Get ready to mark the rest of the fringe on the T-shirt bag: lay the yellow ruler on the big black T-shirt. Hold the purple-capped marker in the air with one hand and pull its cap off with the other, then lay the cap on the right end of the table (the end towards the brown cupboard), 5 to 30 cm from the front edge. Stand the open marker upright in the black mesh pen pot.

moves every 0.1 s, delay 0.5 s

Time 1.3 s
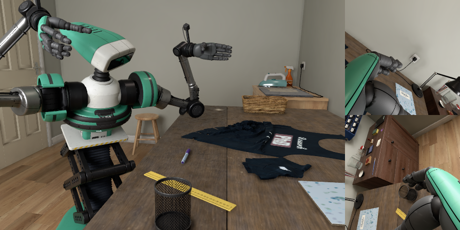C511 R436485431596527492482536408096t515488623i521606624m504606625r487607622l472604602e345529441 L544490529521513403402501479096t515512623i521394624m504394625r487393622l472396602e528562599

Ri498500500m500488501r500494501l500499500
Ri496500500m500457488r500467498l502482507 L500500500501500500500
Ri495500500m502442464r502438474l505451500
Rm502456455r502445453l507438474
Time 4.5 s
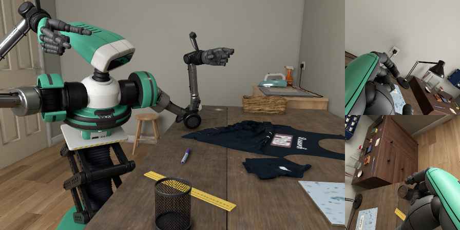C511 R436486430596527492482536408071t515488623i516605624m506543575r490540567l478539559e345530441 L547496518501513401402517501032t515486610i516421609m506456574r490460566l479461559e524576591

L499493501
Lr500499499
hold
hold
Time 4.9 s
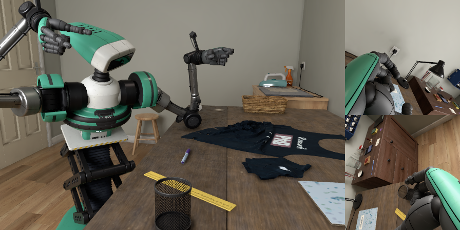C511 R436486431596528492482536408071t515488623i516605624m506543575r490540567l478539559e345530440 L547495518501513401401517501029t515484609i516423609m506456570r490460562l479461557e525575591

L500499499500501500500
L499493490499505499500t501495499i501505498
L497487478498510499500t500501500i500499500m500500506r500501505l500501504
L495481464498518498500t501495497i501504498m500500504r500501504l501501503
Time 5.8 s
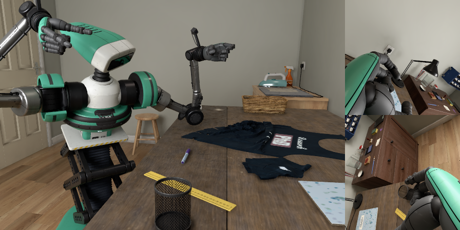C511 R436486431596527492482536408071t515488623i516605624m506543575r490540567l478539559e345530441 L546490514494512401402518508025t516482609i516426608m506456570r490459562l478460556e528570592

L494508472506520497500e508479486
L493517470508521494500
L489526465511523490500
L485535464512523486500
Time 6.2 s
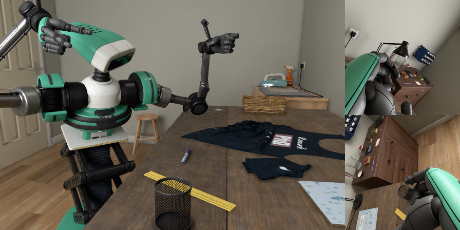C511 R436486431596527492482536408071t515488623i516605624m506543575r490540567l478539559e345530441 L540483493455515412414520547029t516483607i516423608m506456574r490460566l479461559e534550594

L484540466511522484500
L484544468510521482500
L484547469508520480500
L484550469506519479500
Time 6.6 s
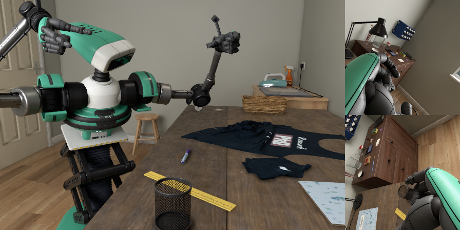C511 R436486431596528492482536408071t515488623i516605624m506543575r490540567l478539559e345530440 L536488481432527431434518573029t516483607i516422608m506456574r490460566l479461560e538546581

L484552469505519479500e495502470
L483552468504519478500
L483551467503519478500
L482551466501519478500
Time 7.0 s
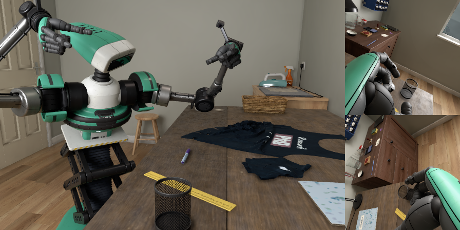C511 R436486431596528492482536408071t515488623i516605624m506543575r490540567l478539559e345530440 L530506468425553460464518592029t516483607i516422608m506456574r490460566l479461560e538548562

L482550465500519478500
L483550463499519478500
L483549462499520478500
L483548461498520478500
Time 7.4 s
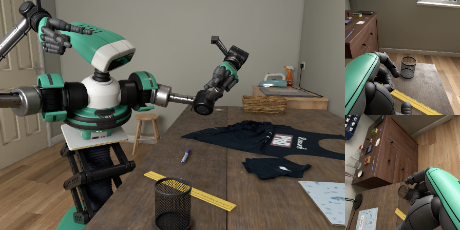C511 R436486431596528492482536408071t515488623i516605624m506543575r490540567l478539559e345530441 L523528456437576484497518598029t516483607i516422608m506456574r490460566l479461560e536549549

L484546461498520479500
L486541461497519481500
L488536465497517483500
L492526474498512487500
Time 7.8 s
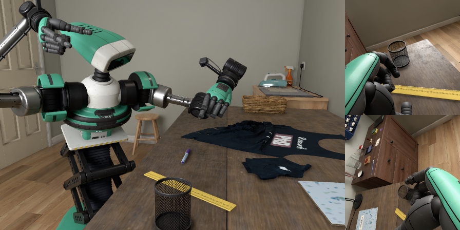C511 R436486431596528492482536408071t515488623i516605624m506543575r490540567l478539559e345530440 L517550442460592499529514595029t516483607i516422608m506456574r490460566l479461560e529550534

L495517483498508492500
L498507492498504496500
hold
L501499500
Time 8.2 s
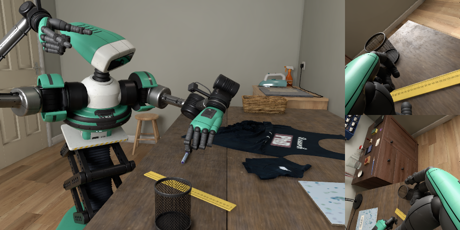C511 R436486431596528492482536408071t515488623i516605624m506543575r490540567l478539559e345530440 L511569426487599504557505582029t516483607i516422608m506456574r490460566l479461560e518547518

hold
hold
hold
L496510502501500501500
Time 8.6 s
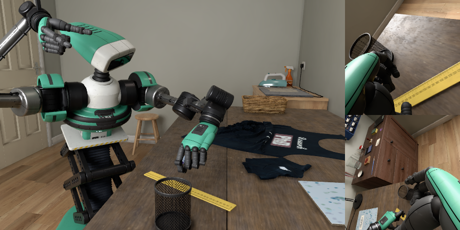C511 R436486431596528492482536408071t515488623i516605624m506543575r490540567l478539559e345530440 L510575419498600502566500575029t516483607i516422608m506456574r490460566l479461560e514546514

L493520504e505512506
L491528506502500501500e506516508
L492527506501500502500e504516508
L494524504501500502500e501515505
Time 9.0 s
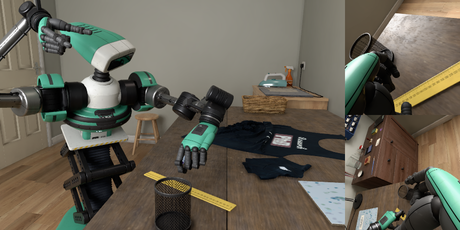C511 R436486431596528492482536408071t515488623i516605624m506543575r490540567l478539559e345530441 L510575419498600502566500575029t516483607i516422608m506456574r490460566l479461560e514546514

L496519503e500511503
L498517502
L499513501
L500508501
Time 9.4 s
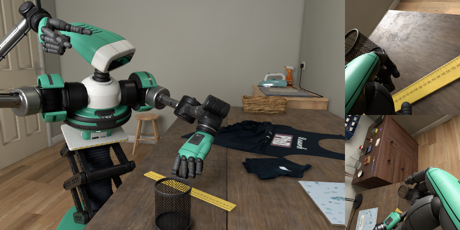C511 R436486431596528492482536408071t515488623i516605624m506543575r490540567l478539559e345530440 L507584421496600504566499575029t516483607i516422608m506456574r490460566l479461560e516550516

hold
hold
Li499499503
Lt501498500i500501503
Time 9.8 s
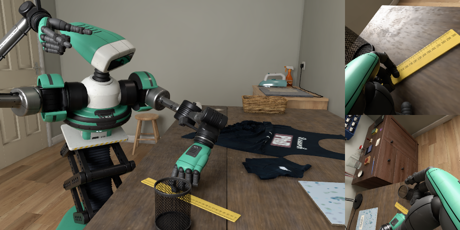C511 R436486431596527492482536408071t515488623i516605624m506543575r490540567l478539559e345530441 L505591422495600504566501575029t516483607i516423606m506456574r490460566l479461560e516555518

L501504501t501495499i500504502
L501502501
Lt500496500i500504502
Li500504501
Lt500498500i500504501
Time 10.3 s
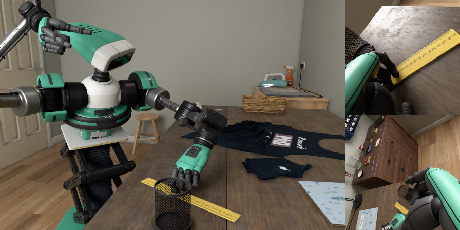C511 R436486431596527492482536408071t515488623i516605624m506543575r490540567l478539559e345530441 L505591422494600503566501575028t516483607i516423606m506456574r490460566l479461560e516556518

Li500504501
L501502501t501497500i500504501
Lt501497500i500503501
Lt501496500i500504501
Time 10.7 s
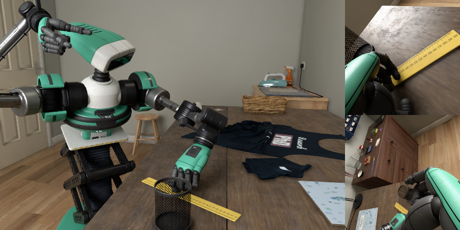C511 R436486431596528492482536408071t515488623i516605624m506543575r490540567l478539559e345530440 L505591422494600504566501575020t516478606i517429606m506456574r490460566l479461560e516555518

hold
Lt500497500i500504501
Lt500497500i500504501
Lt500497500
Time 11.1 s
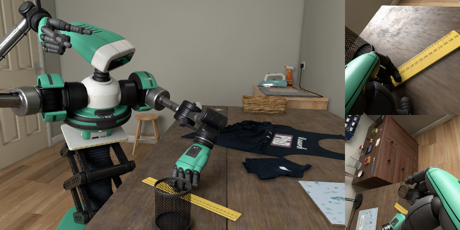C511 R436486431596527492482536408071t515488623i516605624m506543575r490540567l478539559e345530441 L505591422495600504566501575015t517475606i518434606m506456574r490460566l479461560e516555518

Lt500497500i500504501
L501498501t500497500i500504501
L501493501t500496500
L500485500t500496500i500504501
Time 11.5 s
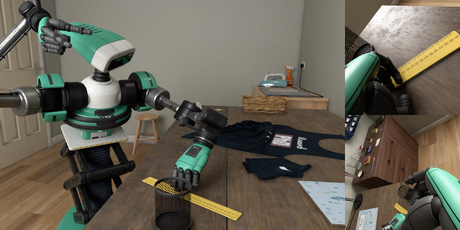C511 R436486431596527492482536408071t515488623i516605624m506543575r490540567l478539559e345530441 L505591422495600504566501575009t517471606i518438607m506456574r490460566l479461560e516555518

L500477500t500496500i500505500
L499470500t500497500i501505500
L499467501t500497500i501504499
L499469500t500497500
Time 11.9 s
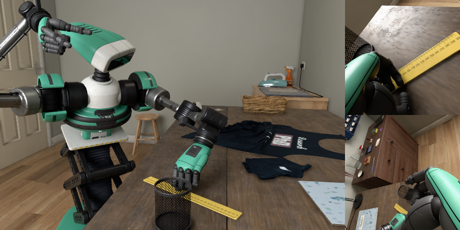C511 R436486431596528492482536408071t515488623i516605624m506543575r490540567l478539559e345530440 L506590422495600505566500575003t517467606i518443608m506456574r490460566l479461560e516555518

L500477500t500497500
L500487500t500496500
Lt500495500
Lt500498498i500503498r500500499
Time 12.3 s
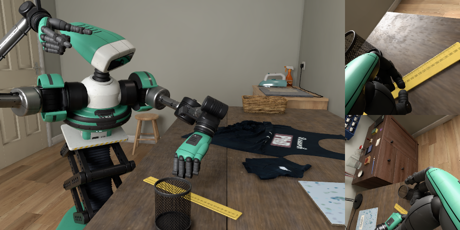C511 R436486431596527492482536408071t515488623i516605624m506543575r490540567l478539559e345530440 L506581422495600504566500575000t517463607i519447608m506456574r490460566l479461560e516552517

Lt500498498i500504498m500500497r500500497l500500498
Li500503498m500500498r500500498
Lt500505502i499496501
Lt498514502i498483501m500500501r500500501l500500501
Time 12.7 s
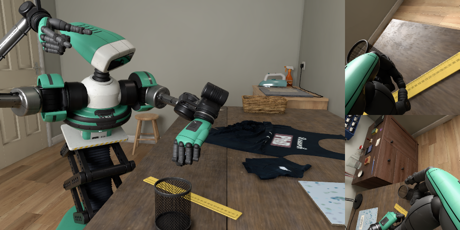C511 R436486431596527492482536408071t515488623i516605624m506543575r490540567l478539559e345530441 L506573422495600505566500575000t517460607i519448608m506456574r490460566l479461560e516547515

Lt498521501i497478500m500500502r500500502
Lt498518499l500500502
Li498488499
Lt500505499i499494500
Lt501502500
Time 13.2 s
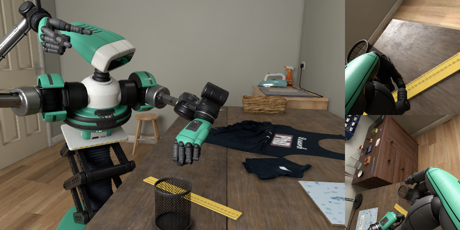C511 R436486431596528492482536408071t515488623i516605624m506543575r490540567l478539559e345530441 L506573422495600505566500575000t517462607i519447608m506456572r490460564l479461558e516547515

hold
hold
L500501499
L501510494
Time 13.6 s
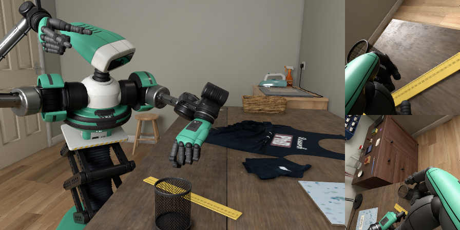C511 R436486431596528492482536408071t515488623i516605624m506543575r490540567l478539559e345530441 L506573422495600505566500575025t515482607i516426608m506456574r490460566l478461560e516547515

L501521488499499499500
L502530484
L502532483499498499500
L502528487
L501523492
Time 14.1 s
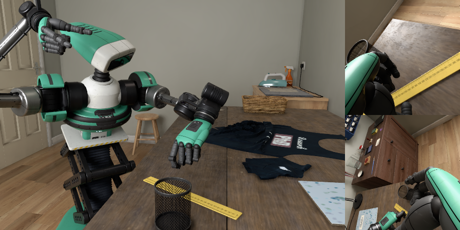C511 R436486431596528492482536408071t515488623i516605624m506543575r490540567l478539559e345530441 L506574421495600505566500575029t516483607i516423608m506456574r490460566l478461560e515547515

L501518496499500499500
L500514498
L500508499
hold
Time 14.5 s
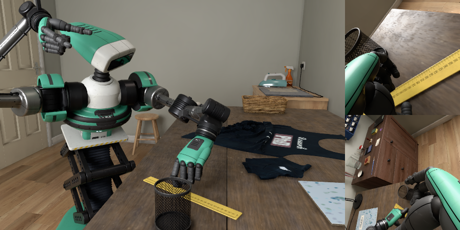C511 R436486430596528492482536408071t515488623i516605624m506543575r490540567l478539559e345530440 L506587415495600504564500577029t516483607i516423608m506456574r490460566l478461560e509548510

Li500499500
Lt500501500
Lt500496500i500502501
L500503499t501494500i501504501
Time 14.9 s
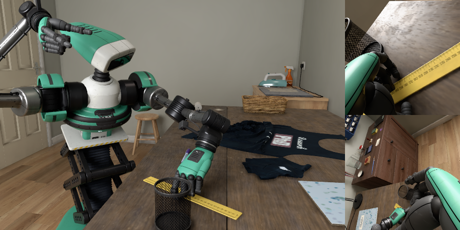C511 R436486431596527492482536408071t515488623i516605624m506543575r490540567l478539559e345530440 L506591413496600503564500577029t516484607i516423607m506456574r490460566l478461560e507549509

L499502499t501495500
Lt501496500i500505501
L500501501i500505501
hold
Lt500499500i500505501
